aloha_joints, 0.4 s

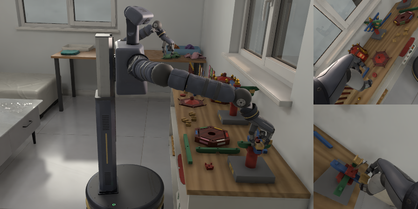R joints -34 102 17 63 118 -43 -19, 504 -690 170, -1 -1 -100, 99 -17 -1, 16, tips 15 24 124, 15 66 125, 7 45 63, -10 43 56, -22 41 51. L joints 101 104 -67 121 115 -84 -11, 339 399 331, 0 0 -100, -83 56 0, 21, tips 15 -22 124, 15 -72 125, 7 -44 74, -10 -40 66, -22 -39 59. Torso joints 620. Base. Camera -74 -1596 694, 16 92 -35, 99 -16 3
[1.758, 1.815, -1.161, 2.119, 2.001, -1.463, -0.187, 0.22, 0.015, -0.022, 0.124, 0.015, -0.072, 0.125, 0.007, -0.044, 0.074, -0.010, -0.040, 0.066, -0.022, -0.039, 0.059, -0.600, 1.779, 0.295, 1.102, 2.064, -0.758, -0.335, 0.17, 0.015, 0.024, 0.124, 0.015, 0.066, 0.125, 0.007, 0.045, 0.063, -0.010, 0.043, 0.056, -0.022, 0.041, 0.051, 0.620, 0.000, 0.000, 0.000]

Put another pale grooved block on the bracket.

[1.758, 1.815, -1.161, 2.119, 2.001, -1.463, -0.187, 0.21, 0.015, -0.021, 0.124, 0.015, -0.072, 0.125, 0.007, -0.043, 0.073, -0.010, -0.040, 0.066, -0.021, -0.039, 0.059, -0.650, 1.788, 0.326, 1.077, 2.114, -0.758, -0.395, 0.01, 0.016, 0.036, 0.122, 0.017, 0.056, 0.122, 0.007, 0.045, 0.063, -0.010, 0.043, 0.056, -0.021, 0.040, 0.052, 0.620, 0.000, 0.000, 0.000]
